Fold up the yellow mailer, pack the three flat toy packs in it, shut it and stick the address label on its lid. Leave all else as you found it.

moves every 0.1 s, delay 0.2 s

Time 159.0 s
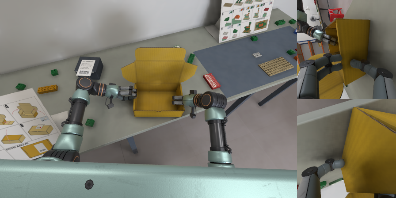C560 R541667346464579550407472478016t500488625i512524628m488517630e559629240 L484655344590543505456589513016t500517629i512483631m488484631e432626262 E502560

Rt500505499i500497499m500492497
Rt500510496i500492497m500488494 Lt500498500
Rt500511495i500491497m500487494
hold
Lt500498501
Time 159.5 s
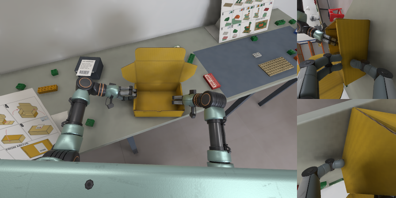C560 R541667346465580549406472478014t500488625i512521627m488517629e559629240 L484655343590543505456589513016t500517629i512483631m488484631e432626262 E502560

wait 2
Rt500508497i500497500m500490496
Rt500505499i500500501m500493497
Rt500504500i500502501m500494498
Rt500502501i500502501m500495498
Rt500501501i500502501m500496499
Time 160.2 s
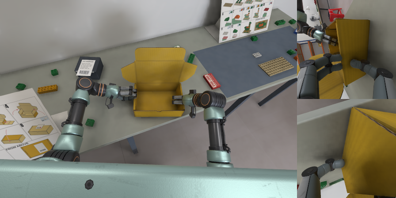C560 R541667346465580550406472479015t500488625i512522628m488517629e559629240 L484655343590544505456589513016t500517629i512483631m488484631e432626262 E502560

Rt500501502i500502501
Rt500501502i500502501m500497500
Rt500501501
R500520499503499501500t500500501i500502501m500499500 Li500524486
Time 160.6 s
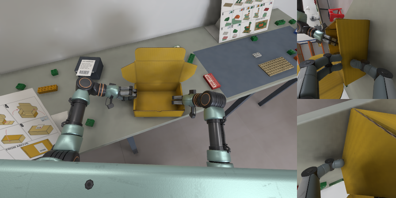C560 R541667346465580549406472479017t500487627i512525629m488517630e559629240 L484655343590543505456589513016t500517629i512483631m488484631e432626262 E502560

R498506497498499507500t500500501
R496493496494499513500
R496489499497499512500 Li500524486
R498492501501498508500
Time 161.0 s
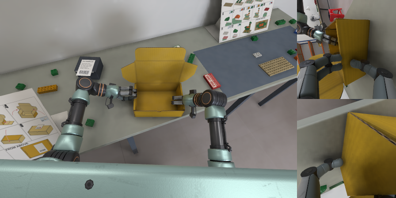C560 R540666344459581543409463481022t500483630i512527630m488517630e561629241 L484655342590543505456589513016t500517629i512483631m488484631e431626261 E502560

R498496501502497508500
R499497501502495510500
R500497501501494512500
R501498501501494511500t500506497
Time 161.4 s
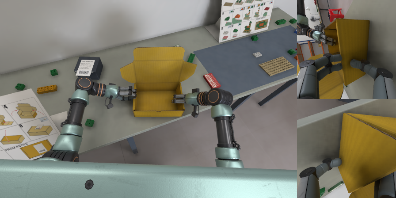C560 R539664343446574541416452476024t500481631i512527630m488517630e568629241 L484655342590544505456589513016t500517629i512483630m488484630e431626261 E502560

R500498501501497508500m500498499 Lm500502500
Ri500499500m500497498
Rt500507497m500496497
Ri500498499m500495497
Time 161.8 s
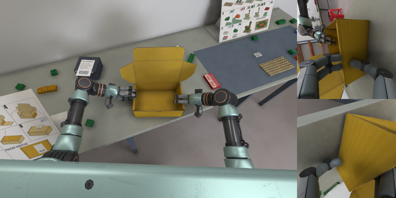C560 R540664343439569539421445473025t500481630i512527630m488518631e573628242 L484655342590544505456589513016t500517629i512483630m488484630e430626261 E502560

R499499501501500500500
R499501502503502496500t500508496i500498499m500494496
R500502504506505491500t500509496
R500503504507507489500i500498500m500493496
R500504504507507490500m500493496
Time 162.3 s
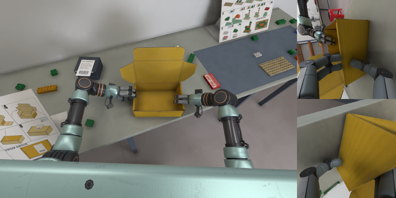C560 R540665344443571542418449473022t500483629i512526629m488518631e570628240 L484655342590544505456589513016t500517629i512483630m488484630e431626261 E502560

R500505503504505493500i500498500m500492496
R500506502502502495500t500506498i500497500m500492496
R500509502i500497499m500492496
R500511502500500497500t500506498
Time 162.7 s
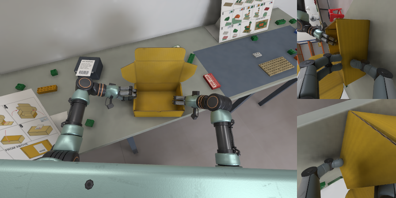C560 R540666345455574551411462477018t500486628i512524629m488517630e564629237 L484655343590544505456589513016t500517629i512483630m488484631e431626261 E502560

R500513502500500496500t500507496m500494497
R500515502t500506497
R500517502501501497500m500494498
R500519501501501497500i500499500
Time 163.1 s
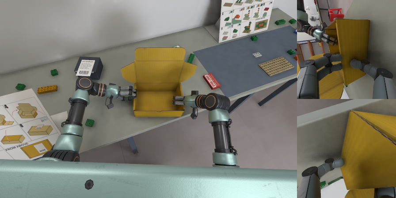C560 R541666345459576550409466476016t500487627i512523628m488517629e563629238 L484655343590544505456589513016t500517629i512483631m488484631e431626262 E502560

R499519501
R499519501500499499500
hold
hold
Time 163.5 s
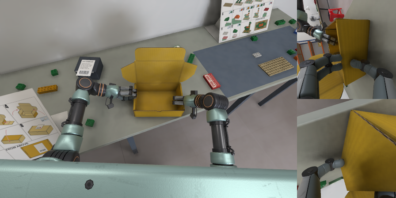C560 R541666346461577551408469477016t500487626i512523628m488517629e561629239 L484655343590544505456589513016t500517629i512483631m488484631e431626262 E502560

R499522500502500498500
R499525500501500496500
R499525500501499497500
Lt500499501i500524485
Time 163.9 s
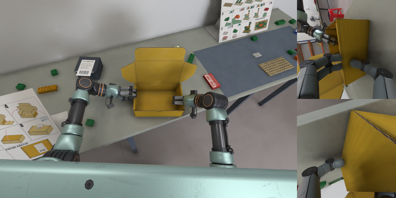C560 R541667346463578551407471478016t500488626i512524628m488517629e559629239 L484655343590544505456589513016t500517629i512483631m488484631e431626262 E502560

hold
hold
R497508502496495511500t500503500i500499500
R495495503491493518500m500495499 Lm500501500
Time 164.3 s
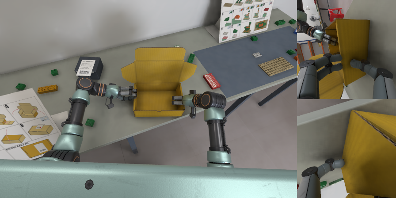C560 R541667346465579550406472478016t500488626i512523628m488517629e558629239 L484655343590544505456589513016t500517629i512483631m488484631e432626262 E502560

R495495505495498510500
R494498505500503497500i500500501
R494500502502504494500 Lt500498502
R495499502501502497500t500505499m500496498
